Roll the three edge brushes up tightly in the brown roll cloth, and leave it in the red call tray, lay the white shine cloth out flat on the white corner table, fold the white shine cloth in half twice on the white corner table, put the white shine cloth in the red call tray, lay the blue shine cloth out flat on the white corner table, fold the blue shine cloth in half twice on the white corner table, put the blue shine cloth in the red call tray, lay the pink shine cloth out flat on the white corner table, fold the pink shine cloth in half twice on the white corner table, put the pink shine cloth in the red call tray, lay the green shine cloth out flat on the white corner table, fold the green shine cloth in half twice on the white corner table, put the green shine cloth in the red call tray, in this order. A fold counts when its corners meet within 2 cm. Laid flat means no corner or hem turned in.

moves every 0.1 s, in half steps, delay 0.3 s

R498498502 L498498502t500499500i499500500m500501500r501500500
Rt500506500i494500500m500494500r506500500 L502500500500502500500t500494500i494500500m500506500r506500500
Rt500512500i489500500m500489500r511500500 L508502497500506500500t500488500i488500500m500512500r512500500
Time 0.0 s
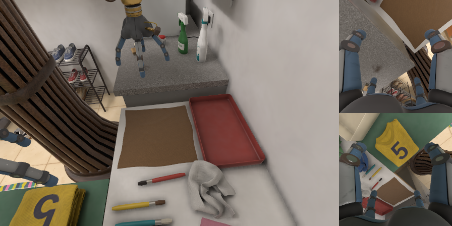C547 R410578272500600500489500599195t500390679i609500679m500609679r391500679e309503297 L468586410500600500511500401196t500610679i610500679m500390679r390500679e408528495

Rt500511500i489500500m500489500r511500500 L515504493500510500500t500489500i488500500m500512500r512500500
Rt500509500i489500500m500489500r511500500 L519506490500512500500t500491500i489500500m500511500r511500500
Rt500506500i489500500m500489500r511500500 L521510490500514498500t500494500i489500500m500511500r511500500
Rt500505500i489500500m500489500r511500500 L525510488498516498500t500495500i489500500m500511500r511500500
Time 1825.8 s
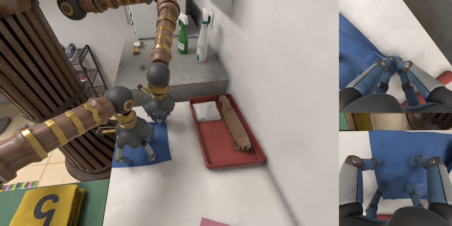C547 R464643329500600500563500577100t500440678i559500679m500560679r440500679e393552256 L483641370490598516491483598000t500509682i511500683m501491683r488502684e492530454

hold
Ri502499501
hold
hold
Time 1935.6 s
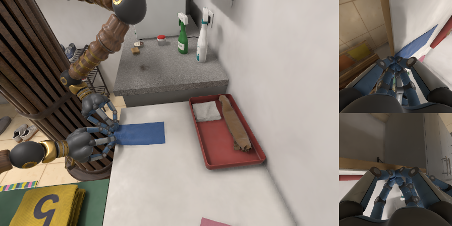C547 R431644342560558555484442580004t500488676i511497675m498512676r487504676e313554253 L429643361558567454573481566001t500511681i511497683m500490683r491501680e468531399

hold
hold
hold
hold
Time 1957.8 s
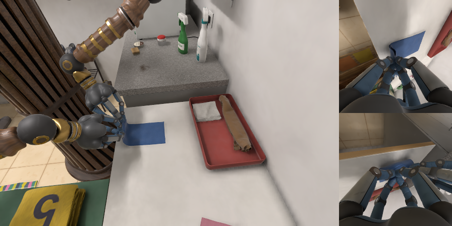C547 R442631343543576549541435564004t500489676i511498675m500512677r488505676e323566255 L440630362550581470570483570002t500511681i511497683m500490683r491501680e485525428

hold
hold
hold
hold
hold
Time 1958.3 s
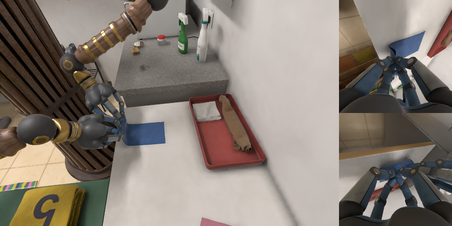C547 R442631343543576549541435564004t500489676i511498675m500512677r488505676e323566255 L440630361550581469570483570002t500511681i511497683m500490683r491501680e486529430

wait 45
Le503520514
Le506538526
hold
hold
hold
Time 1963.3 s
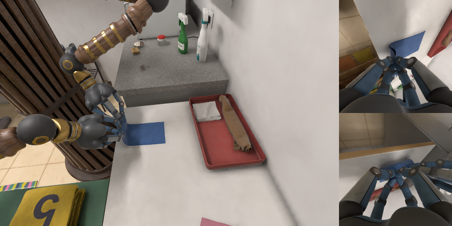C547 R442631343544576549541435564004t500489676i511498675m500512677r488505676e323566255 L440630361550581469570483570002t500511681i511497683m500490683r491501680e487533433

hold
hold
hold
hold
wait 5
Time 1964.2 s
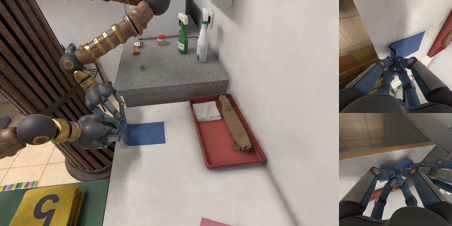C547 R442631343544576549541435564004t500489676i511498675m500512677r488505676e323566255 L440630361550581469570483570002t500511681i511497683m500490683r491501680e487534433

hold
R512490497499500510500 L512490505501498510500
R524480496498500520500 L525482506500498520500
R532476497498500526500 L537476509498500528500
R536474499498500530500 L541474511499500532500
R536474499496500530500 L539474511500500530500
R532476497496500526500 L535478509500500528500
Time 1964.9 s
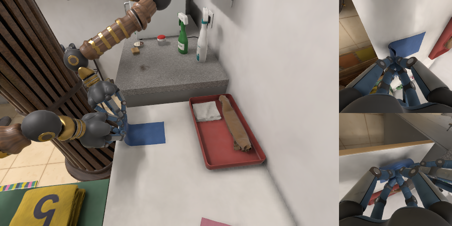C547 R446628343534581549549441564004t500489676i511498675m500512677r488505676e336561252 L444627361540586469571493570002t500511681i511497683m500489683r491500680e491530446

R530478498498500526500 L533480507500500528500
R530480498498500526500 L533482507498498528500
R532484497498500524500 L535486509498500526500
R532488499498500524500 L537492511500500526500
